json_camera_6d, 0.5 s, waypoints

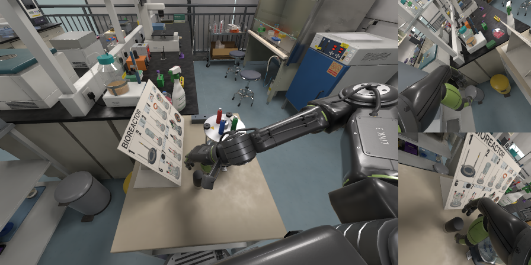R 0 138 512, 0 69 72, -81 -42 41, 58, tips 15 11 124, 24 83 125, 6 83 125, -10 40 66, -21 39 59. L -476 -42 257, -1 69 72, 25 70 -67, 32, tips 15 -23 124, 21 -71 125, 4 -70 125, -12 -71 121, -27 -72 109. Base. Head -15 46. Camera 582, 0 -69 -72
{"right": {"position": [0.000, 0.138, 0.512], "rotation": [-0.590, 0.583, -0.558, -0.808, -0.422, 0.412], "gripper": 0.058, "thumb": [0.015, 0.011, 0.124], "index": [0.024, 0.083, 0.125], "middle": [0.006, 0.083, 0.125], "ring": [-0.010, 0.040, 0.066], "little": [-0.021, 0.039, 0.059]}, "left": {"position": [-0.476, -0.042, 0.257], "rotation": [0.967, -0.175, 0.186, 0.255, 0.698, -0.670], "gripper": 0.032, "thumb": [0.015, -0.023, 0.124], "index": [0.021, -0.071, 0.125], "middle": [0.004, -0.070, 0.125], "ring": [-0.012, -0.071, 0.121], "little": [-0.027, -0.072, 0.109]}, "base": [0.000, 0.000, 0.000], "head": [-0.260, 0.803]}

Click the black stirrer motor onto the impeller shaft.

{"right": {"position": [0.000, 0.151, 0.524], "rotation": [-0.590, 0.583, -0.559, -0.808, -0.422, 0.412], "gripper": 0.058, "thumb": [0.015, 0.011, 0.124], "index": [0.024, 0.084, 0.125], "middle": [0.006, 0.083, 0.125], "ring": [-0.010, 0.041, 0.065], "little": [-0.021, 0.039, 0.059]}, "left": {"position": [-0.476, -0.042, 0.257], "rotation": [0.967, -0.175, 0.186, 0.255, 0.697, -0.670], "gripper": 0.032, "thumb": [0.016, -0.024, 0.124], "index": [0.021, -0.071, 0.125], "middle": [0.004, -0.070, 0.125], "ring": [-0.012, -0.071, 0.121], "little": [-0.027, -0.073, 0.109]}, "base": [0.000, 0.000, 0.000], "head": [-0.257, 0.803]}
